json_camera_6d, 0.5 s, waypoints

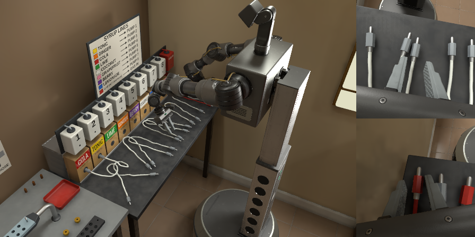R 245 -147 2240, 59 67 45, -10 62 -78, 31. L -40 68 1898, 46 84 29, -53 52 -67, 29. Camera 1295, 1 -78 -62
{"right": {"position": [0.245, -0.147, 2.240], "rotation": [0.799, -0.418, -0.432, -0.101, 0.616, -0.781], "gripper": 0.031}, "left": {"position": [-0.040, 0.068, 1.898], "rotation": [0.712, -0.159, -0.684, -0.528, 0.520, -0.671], "gripper": 0.029}}

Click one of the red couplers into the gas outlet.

{"right": {"position": [0.244, -0.141, 2.245], "rotation": [0.804, -0.412, -0.428, -0.100, 0.616, -0.781], "gripper": 0.000}, "left": {"position": [-0.041, 0.068, 1.897], "rotation": [0.712, -0.159, -0.684, -0.528, 0.520, -0.671], "gripper": 0.029}}
